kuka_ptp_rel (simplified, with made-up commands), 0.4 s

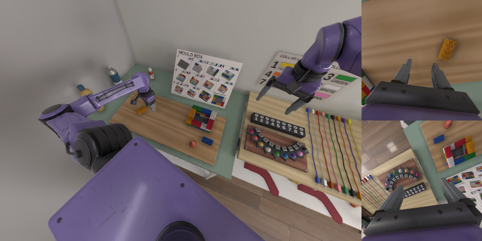R joints 135 10 49 77 114 93 -163, 538 -56 355, 0 0 -100, 0 100 0, 94. L joints 136 113 34 115 -77 -103 37, 354 481 90, 1 -1 -100, 11 99 -1, 52. Torso joints 762. Base. Head 38 59. Camera 103 41 704, 40 31 -86, 61 -79 0

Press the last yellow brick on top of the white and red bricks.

R: PTP_REL {A1 -0.04, A2 0.08, A3 -0.03, A4 -0.01, A5 -0.01, A6 -0.02, A7 -0.07}
L: PTP_REL {A1 0.86, A2 4.74, A3 1.15, A4 -7.30, A5 -3.04, A6 1.15, A7 -14.50}
